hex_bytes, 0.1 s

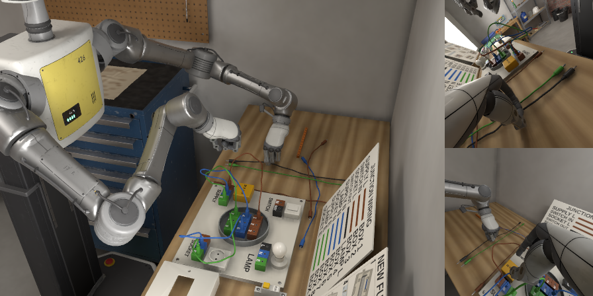R -10 756 1130, -1 93 36, 100 0 3, 14, tips 15 29 134, 16 72 136, 7 47 80, -11 43 71. L 148 959 1321, 0 100 0, 37 0 93, 0, tips 19 -46 123, 19 -58 124, 7 -48 69, -11 -45 61. Base. Camera 966, -2 56 83, 100 3 0

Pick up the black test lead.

800800800800800800DCB8008008008008008008008008008008008007FF7EF71F81A7FF7F0FF28008008008008008008008008008007EC7F4800800800
